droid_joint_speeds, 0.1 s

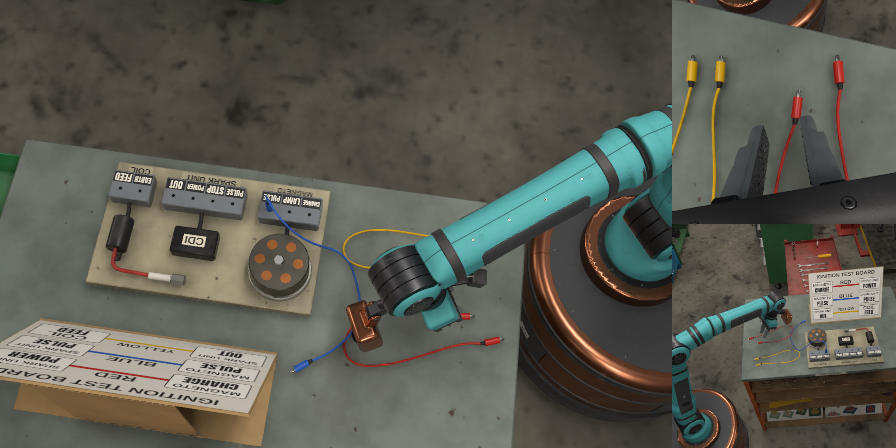R joints -52 9 94 3 104 7, 409 470 88, -32 -33 -89, -71 71 0, 29. Base. Camera 414 952 1436, 15 -36 -92, -90 -43 1

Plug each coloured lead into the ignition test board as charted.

[0.07, -0.02, 0.04, 0.20, -0.10, 0.53, 0.74, 0.000, 0.000, 0.00]
